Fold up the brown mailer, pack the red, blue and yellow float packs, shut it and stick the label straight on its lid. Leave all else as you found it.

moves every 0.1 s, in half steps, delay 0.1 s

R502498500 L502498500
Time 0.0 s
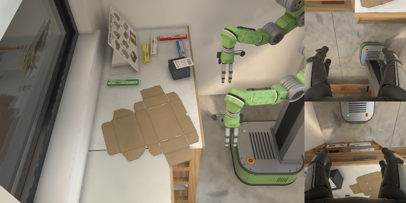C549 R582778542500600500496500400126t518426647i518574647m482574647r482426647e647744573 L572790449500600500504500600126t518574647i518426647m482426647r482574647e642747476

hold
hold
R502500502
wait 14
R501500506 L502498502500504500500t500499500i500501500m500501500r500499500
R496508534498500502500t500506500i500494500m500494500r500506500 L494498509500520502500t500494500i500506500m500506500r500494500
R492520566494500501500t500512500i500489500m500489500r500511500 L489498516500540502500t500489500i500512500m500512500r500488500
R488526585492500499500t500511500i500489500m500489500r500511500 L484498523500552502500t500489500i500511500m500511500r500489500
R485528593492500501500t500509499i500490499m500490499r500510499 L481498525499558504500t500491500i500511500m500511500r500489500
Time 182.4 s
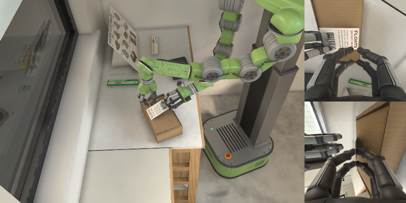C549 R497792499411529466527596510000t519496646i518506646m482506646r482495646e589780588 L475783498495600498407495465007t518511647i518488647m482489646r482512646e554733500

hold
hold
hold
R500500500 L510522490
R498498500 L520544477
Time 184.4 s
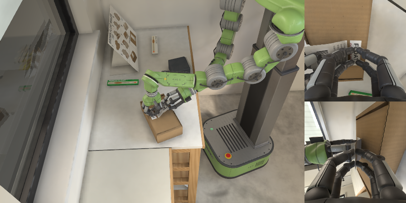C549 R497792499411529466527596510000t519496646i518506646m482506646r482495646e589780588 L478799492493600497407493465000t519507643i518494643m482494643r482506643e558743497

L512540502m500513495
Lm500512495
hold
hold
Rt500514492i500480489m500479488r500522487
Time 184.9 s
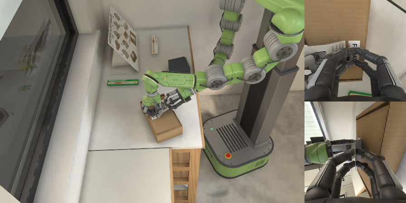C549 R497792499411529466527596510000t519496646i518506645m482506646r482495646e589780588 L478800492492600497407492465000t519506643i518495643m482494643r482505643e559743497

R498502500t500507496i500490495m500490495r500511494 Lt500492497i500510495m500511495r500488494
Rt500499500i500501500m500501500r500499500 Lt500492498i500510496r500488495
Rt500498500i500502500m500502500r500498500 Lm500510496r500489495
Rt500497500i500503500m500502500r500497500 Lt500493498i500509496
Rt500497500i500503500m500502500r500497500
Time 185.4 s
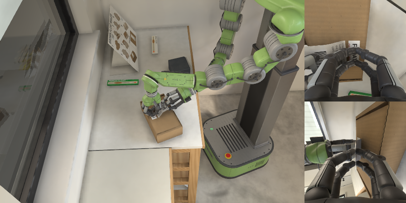C549 R497793499411529466527596510000t519493646i518508646m482508646r482493646e589780588 L478799492492600497407492465000t519506643i518495643m482494643r482505643e559743497

Rt500496500i500504500m500503500r500497500 Li500508496m500509496r500490496
Rt500493500i500509501m500507500r500493500 Lt500494499i500508497m500508497
Rt500494500i500510501
Ri500509501r500495500 Li500507497r500491497
hold
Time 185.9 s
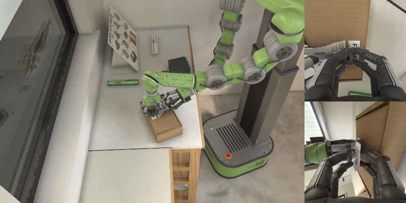C549 R497792499411529466527596510016t519485646i518517646m482515646r482486646e589780588 L478799492492600497407492465000t519506643i518495643m482494643r482505643e559743497

Rr500499500 Lt500495499i500506497m500507497r500492497
Rm500499500 Lt500496499i500506498m500506498r500493497
Li500505498
Lr500494498
Li500506498r500493497
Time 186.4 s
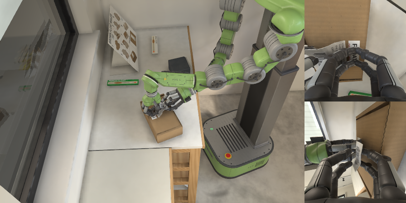C549 R497792499411529466527596510018t519485646i518519646m482515646r482485646e589780588 L478800492492600497407492465000t519506643i518495643m482494643r482505643e559743497

R500498500i500502501 Lt500495499m500507497r500492497
R502492500t500498500i500503501m500502500r500498500 Li500507497
R504488501t500497500i500505500m500503500r500497500 Lm500508497r500491497
R506490501i500504500
R508496501 Lt500494499
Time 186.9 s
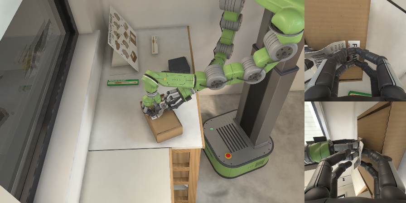C549 R498791499411529466527596510023t519483646i518522647m482518646r482483646e589780588 L478799492492600497407492465000t519506643i518495643m482494643r482505643e559743497

R508498503
R508498503i500498499
R509498504i500496499 Lt500495499m500508497r500492497
R511498506i500494498 Lt500496499i500506498m500507498r500493497
R513498506i500492498 Lm500506498r500494497
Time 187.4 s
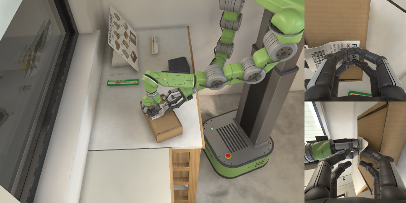C549 R500790500411529465527596510030t519482646i518527649m482518646r482482646e590780590 L478799492493600497407492465000t519506643i518494643m482494643r482505643e559743497

R496500499i500490497 L500500500500500500500t500497500i500505499m500505499r500495498
Ri500489496
Lm500506498r500494498
R504498501500500500500 Li500507498m500507498r500493498
hold
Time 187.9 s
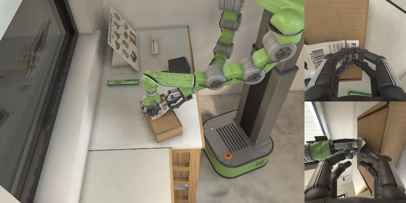C549 R499790500411529466527596510021t519482646i518519646m482518646r482482646e590780590 L477799492493600497407492465000t519506644i518494644m482494644r482506644e559743497

Li500507497r500493497
R506500503i500498499 Lt499500500i500503499m500503499r500497499
R509500504 Lt500501501i500501500m500501500r500499500
R511500504i500498499 Lt500502501i500499501m500499501r500501501
R511498504i500498499 Lt500502501i500498501m500498501r500502501
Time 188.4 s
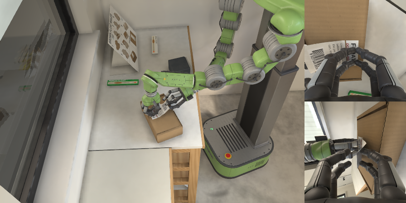C549 R500790500411529465527596510022t519482646i518520646m482518646r482482646e590780590 L477799492492600497407492465000t518507645i518494644m482493645r482506645e559743497

R511498504i500498499 Lt500504501i500494502m500495502r500505501
R513498504 Li500494502m500494502r500505501
Ri500499500 Li500493503
Lm500494503
Ri500500501 L502500500t500501501i500493503m500493503
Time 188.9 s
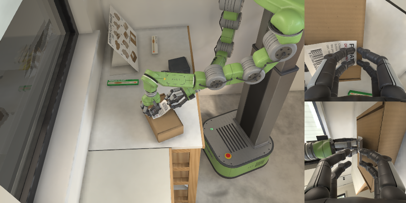C549 R502790501411529466527596510021t519482646i518519646m482518646r482482646e591780592 L477799492492600497407492465004t518511646i518492645m482491645r482511646e559743497

R502500500 L502500500t500501500i500492503m500493503
R502498500
Li500494502m500494502
Li500494502
R502500500
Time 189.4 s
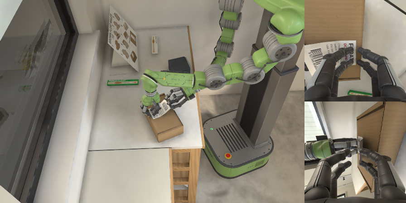C549 R502790501411529466527596510021t519482646i518519647m482518646r482482646e591780592 L477798492492600497407492465009t518512646i518488647m482488647r482512646e559743497

R498500500
R494500497 L506504501
R498500500
R508500503
R511500504 Li500496501m500496501
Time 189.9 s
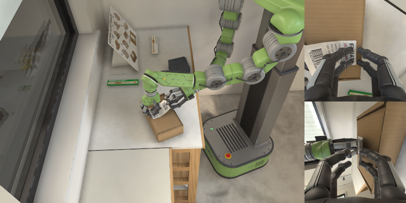C549 R502790501411529466527596510021t519482646i518519647m482518646r482482646e591780592 L477798492492600497407492465009t518512646i518487647m482487647r482512646e559743497

R512498502
R512498502 Lm500497501
R511500504 Li500497502
R509500504
R509498504
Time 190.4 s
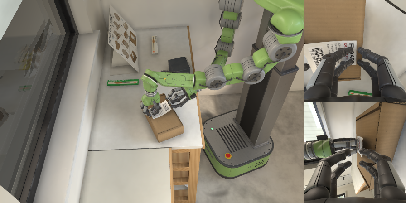C549 R504790502411529466527596510021t519482646i518519647m482518646r482482646e591780593 L477798492492600497407492465009t518512646i518487647m482487647r482512646e559743497

R508498501
R504500501 L504504501m500498501
R502500500 Li500497501
Lm500499501
Lm500498501r500501500
R511498504 L510496502500498498500i500496501
R524494511 L515484505501496496500
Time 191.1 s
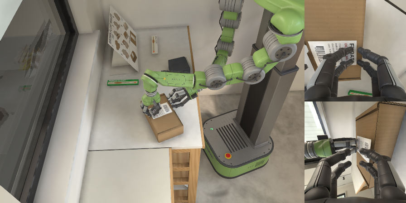C549 R505790502411529466527596510021t519482646i518519647m482518646r482482646e592780594 L477798492493600497407492465009t518512646i518488647m482487647r482512646e559743497

R526494523500500502500 L517488507503498496500i500498500
R519498538499500506500 L517504507i500502499m500501499
R505502560497500508500 L513518504m500502499
R493504582497498508500 L508524503
R483496590500498500500 L502528500i500501500
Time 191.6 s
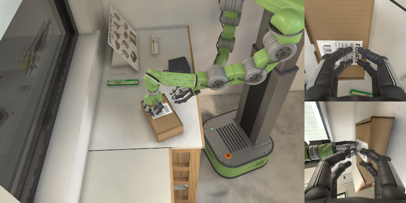C549 R509790513410525465524597509021t519482646i518518647m482518646r482482646e598779608 L481799493495600498407494464009t518512646i518487646m482487646r482513646e561744497

R475486591504500489500 L502538500
R468476588508502479500 L502542500i500498501m500499501
R462472583511502476500 Lt500497499i500503499m500503499r500496498
R465476567510500477500 Lt500493497i500508497m500509497r500490496
R473482550508500481500 Lt500490496i500514495m500514495r500485494
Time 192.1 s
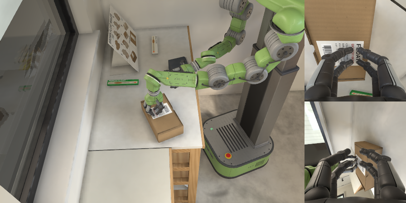C549 R503784538415540466537592514021t519482646i518518647m482518646r482482646e611772610 L481799494493600498407493464007t519512645i518489644m482489645r482511645e561744497

R484488530504500489500 L506522501t500493498i500509497m500509497r500491496
R494494511 L510496502t500502502i500498501m500499501r500501501
L521480506t500507503i500491504m500492503r500508503
L532468512t500507503i500490504m500491503r500509503
L540476515
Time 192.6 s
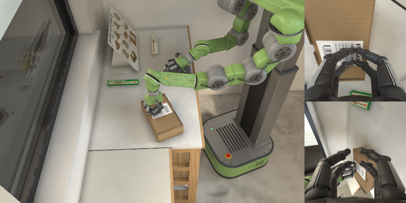C549 R499783543418547467544588517021t519482646i518518647m482518646r482482646e612771608 L481798494495600498407495464002t519510645i518492644m482492644r482508644e562744498

L544496516
L533516510
L513528504
L500534500
L500534500
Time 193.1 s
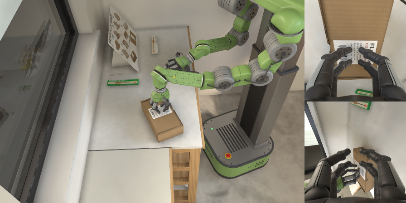C549 R500782543418547467543588517021t519482646i518518647m482518646r482482646e612771608 L490799497495600498407494463014t519515647i518485647m482485646r482515646e569749499

L504536499t500501500
L504536499
L502536498t500501500
Lt500503500i500496502m500496502r500501500
L502520498t500505500i500494502m500495502r500503500
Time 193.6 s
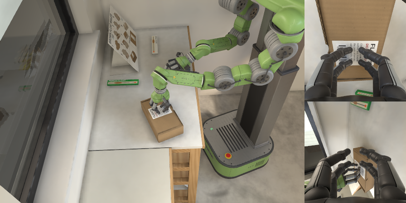C549 R501782543418546467543589517021t519482646i518518647m482518646r482482646e612771608 L489799497493600498407493463014t519515646i518486645m482486645r482516646e569749499

L504498499t500505501i500494503m500494503r500503501
L514484503i500492503m500493503r500503501
L528476511m500493502r500501501
L542482516t500499500i500499500m500499500
L544496516i500502499m500502499
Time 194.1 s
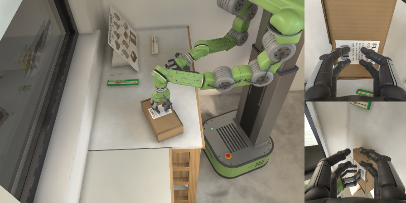C549 R499783543418547467544588517021t519482646i518518647m482518646r482482646e612771608 L493796498495600498407495463025t519520647i518479648m482479648r482519647e574750500

L531514510i500503499
L512528502t500499500
L500534500
L498532500
L502536500
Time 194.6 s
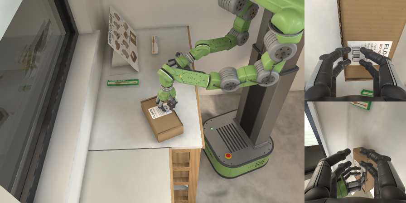C549 R500782543418547467543588517021t519482646i518518647m482518646r482482646e612771608 L498799500494600498407494464021t519518647i518481646m482481646r482519647e577752500

hold
Lm500501501r500499500
hold
Li500500502r500498500
hold
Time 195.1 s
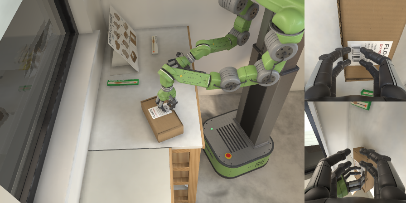C549 R501782543418546467543589517021t519482646i518518647m482518646r482482646e612771608 L498799500494600498407494464021t519518647i518482646m482481646r482519647e576752500

R494502497 Lm500501502
R491504496
R489506496
Lt499499500i500500503r500497500
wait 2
Li500499503
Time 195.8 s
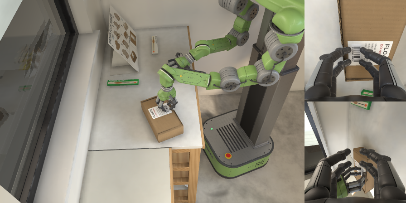C549 R500783543418546467543589517021t519482646i518518647m482518646r482482646e611771607 L498799500494600498407494464020t518518647i518483646m482482646r482518647e576752500

L498528498t500504500i500494503m500495502r500503500
L498510498t500505500i500493503m500494502r500504500
L498490498i500492503m500493502r500505500
L500470498t501506500i500486502m500488502r500508500
L500448498499500504500i500489500m500492500r500506500
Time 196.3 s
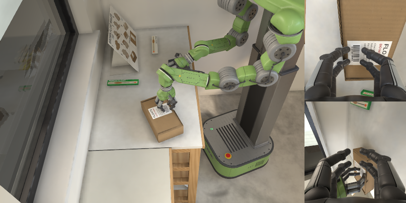C549 R499783543418547467544588517021t519482646i518518647m482518646r482482646e611771607 L497797500496600499407495463033t518524647i518475649m482476648r482523647e576750500

L495434493497500506500i500497498m500497499
L490428488497500508500i500502498
L482424485497500508500m500501499
L481430484497500508500
L484444487497500506500
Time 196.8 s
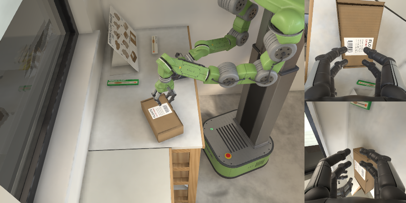C549 R499783543418547467544588517021t519482646i518518647m482518646r482482646e612771607 L494778497489599496408488464038t519527647i518473647m482473647r482526647e573742500

L492462490499500504500
L499480496
R504498501 L502494500500500502500
hold
hold
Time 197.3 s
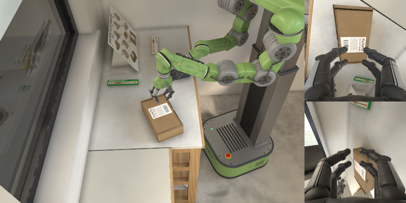C549 R499783543418547467544588517021t519482646i518518647m482518646r482482646e612771607 L492773496487599495408486464038t519527647i518473647m482473647r482526647e572739499

hold
hold
L502500498
L502500498
hold
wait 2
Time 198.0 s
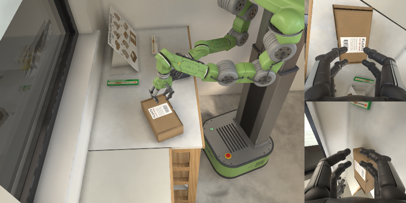C549 R499783543418547467544588517021t519482646i518518647m482518646r482482646e612771607 L492773496487599495408486464038t519527647i518473647m482473647r482526647e572739499

L502500500
hold
hold
hold
hold
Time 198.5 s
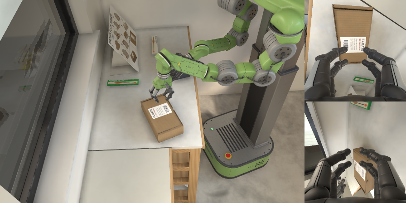C549 R499783543418547467544588517021t519482646i518518647m482518646r482482646e612771607 L492773496487599495408486464038t519527647i518473647m482473647r482526647e572739499

done
